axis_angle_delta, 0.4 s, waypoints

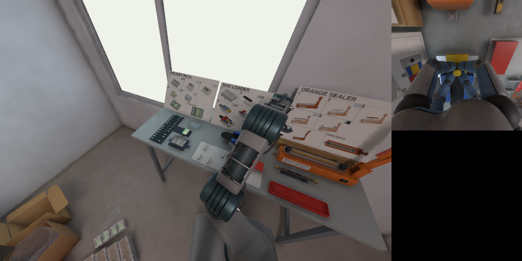R 563 -119 928, 1 1 -100, -46 89 1, 13, tips 0 -15 157, 17 0 157, 0 17 157, -15 0 158. Base. Camera 20 175 1520, 69 11 -71, 15 -99 0

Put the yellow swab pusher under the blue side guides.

position: 0.2 0.9 -0.1; rotation: 0.35 0.69 0.63 0.1; gripper: 0.0; thumb: 0.0 1.3 -0.7; index: -2.0 0.0 -1.1; middle: -0.1 -2.1 -1.1; ring: 2.2 0.0 -1.3
base: 0.0 0.0 0.0
